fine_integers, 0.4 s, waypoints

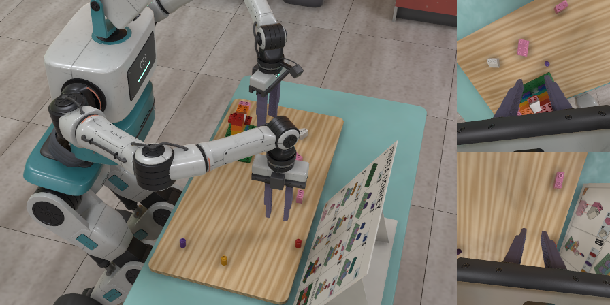R 557 -222 75, 0 -1 -100, 100 0 0, 33. L 472 55 147, -1 0 -100, -33 -94 0, 49. Base. Camera 733 -1436 1348, -18 73 -66, 97 24 0
55722,-22208,7468,22230,22154,-72,3345,47233,5456,14651,30955,-5277,-168,4947,0,0,0

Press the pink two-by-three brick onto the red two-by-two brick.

55721,-22214,7461,22238,22159,-73,3345,54469,5251,8237,29806,-9865,31,4945,-13,2,1
